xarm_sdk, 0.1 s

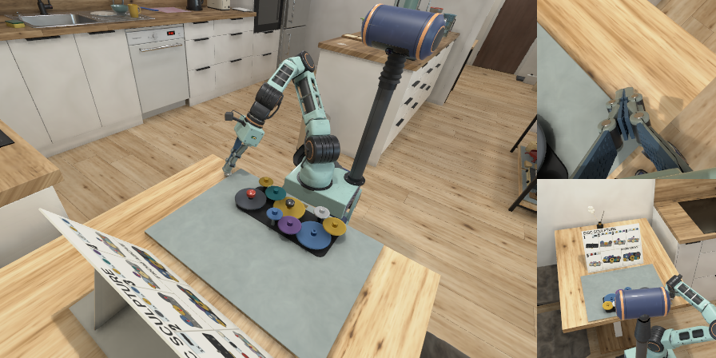R 312 -229 796, 40 -26 -88, -57 -82 -1, 0. Base. Camera 931 282 1372, -69 -38 -61, -54 84 9
arm.set_servo_cartesian([312.5, -228.9, 796.0, -179.1, -28.5, -35.2])
arm.set_gripper_position(0)
base.move(0.0, 0.0, 0.0)

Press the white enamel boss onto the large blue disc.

arm.set_servo_cartesian([311.3, -229.7, 785.0, -179.4, -28.0, -35.1])
arm.set_gripper_position(246)
